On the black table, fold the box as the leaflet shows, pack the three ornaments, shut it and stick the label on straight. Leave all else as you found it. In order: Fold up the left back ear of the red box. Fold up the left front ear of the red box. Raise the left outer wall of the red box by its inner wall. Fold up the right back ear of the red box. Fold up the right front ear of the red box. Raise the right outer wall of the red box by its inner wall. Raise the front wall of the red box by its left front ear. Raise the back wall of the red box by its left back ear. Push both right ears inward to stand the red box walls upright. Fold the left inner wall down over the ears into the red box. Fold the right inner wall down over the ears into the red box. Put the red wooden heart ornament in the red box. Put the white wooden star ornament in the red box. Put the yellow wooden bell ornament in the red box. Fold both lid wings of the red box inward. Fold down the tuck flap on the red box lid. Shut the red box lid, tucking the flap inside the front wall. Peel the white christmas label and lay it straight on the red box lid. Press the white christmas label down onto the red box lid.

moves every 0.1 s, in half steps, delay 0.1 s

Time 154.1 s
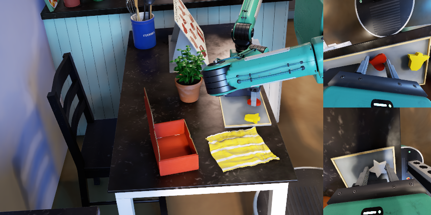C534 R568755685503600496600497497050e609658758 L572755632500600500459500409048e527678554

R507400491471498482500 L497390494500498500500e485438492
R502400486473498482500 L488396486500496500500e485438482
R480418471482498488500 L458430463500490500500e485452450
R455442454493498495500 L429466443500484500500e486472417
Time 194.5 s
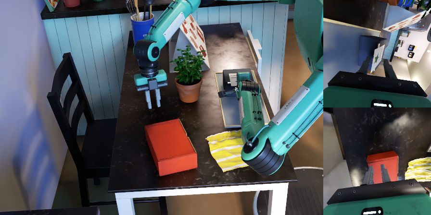C534 R470727591503599486597501522022e527645665 L558740643502537593501407537040e552715499

hold
hold
hold
hold
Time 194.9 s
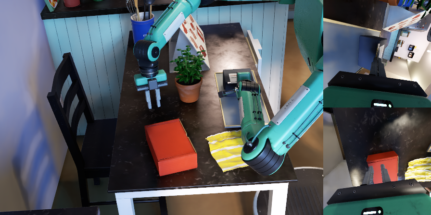C534 R470727591503599486597501522022e527645665 L558740643502537593501407537000e552715499

hold
L503484504
L503466506
L501436506
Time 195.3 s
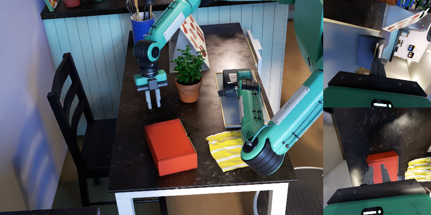C534 R470727591503599486597501522022e527645665 L558736643502537593501407537000e551714500

L495414497e472464500
L481432466498500498500e475448469
L467464438495496497500e485436439
L465486438487488494500
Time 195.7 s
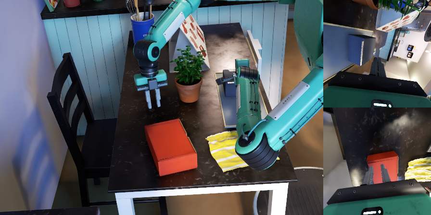C534 R470727591503599486597501522022e527645665 L553723636501539592499408539000e547704494

L473498451481480491500
L476504459476474489500
L478504459476472489500
L476504457479472491500
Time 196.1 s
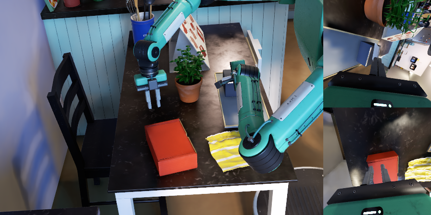C534 R470727591503599486597501522022e527645665 L547723626489554584484416552000e549702488

L476504457481472493500
L476502457481470493500
L476502457483468494500
L474502457483468496500
